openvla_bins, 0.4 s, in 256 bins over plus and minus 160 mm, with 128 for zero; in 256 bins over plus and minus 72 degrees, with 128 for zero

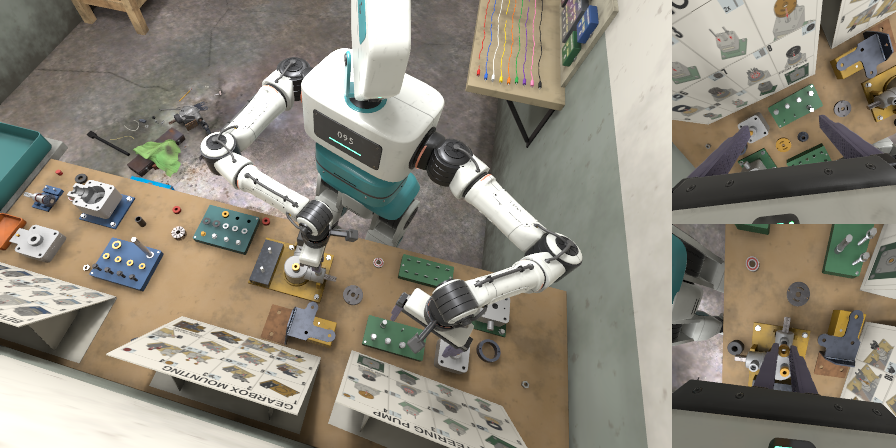R -50 109 1028, -2 47 88, -26 85 -46, 20. L 197 253 864, -2 47 88, -81 -53 26, 128. Base. Camera 1090, 2 -47 -88

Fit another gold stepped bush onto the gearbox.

128 138 145 128 128 128 0 128 128 128 128 128 128 255 128 128 128
